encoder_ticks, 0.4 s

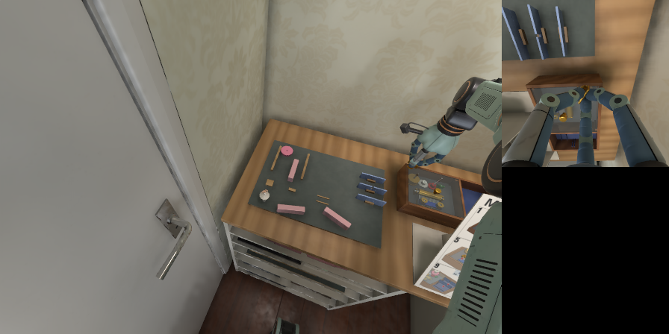R joints 9 49 59 2 65 23, 630 -98 110, 0 1 -100, 84 -54 -1, 2, tips 0 -10 147, 6 5 146, -7 5 146. Torso joints 279. Base. Camera 40 235 699, 54 21 -82, 36 -93 0
2148,2610,2714,2067,2784,2310,2,0,-10,147,6,5,146,-7,5,146,279,0,0,2048

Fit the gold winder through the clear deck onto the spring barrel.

2182,2619,2699,2070,2789,2250,0,0,1,141,-2,-4,140,1,-2,141,279,0,0,2048
